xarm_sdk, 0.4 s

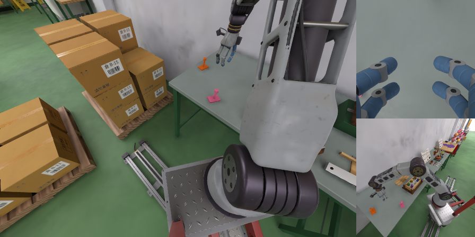R 895 -229 127, 0 0 -100, 53 -85 0, 44, tips 19 -30 147, 18 30 147, -18 30 147, -18 -30 147. Base. Camera 292 175 520, 54 -12 -83, -21 -98 0
arm.set_servo_cartesian([895.5, -228.9, 127.3, 180.0, 0.4, 32.0])
arm.set_gripper_position(298)
arm.move_thumb(18.6, -29.9, 146.9)
arm.move_index(18.4, 30.3, 146.7)
arm.move_middle(-18.4, 29.9, 146.6)
arm.move_ring(-18.4, -30.0, 146.6)
base.move(0.0, 0.0, 0.0)

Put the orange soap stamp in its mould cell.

arm.set_servo_cartesian([990.7, -190.2, 111.9, 180.1, 0.0, 24.0])
arm.move_thumb(18.6, -30.0, 146.9)
arm.move_index(18.4, 30.4, 146.7)
arm.move_middle(-18.4, 30.0, 146.6)
arm.move_ring(-18.4, -30.1, 146.5)
base.move(0.0, 0.1, 0.0)
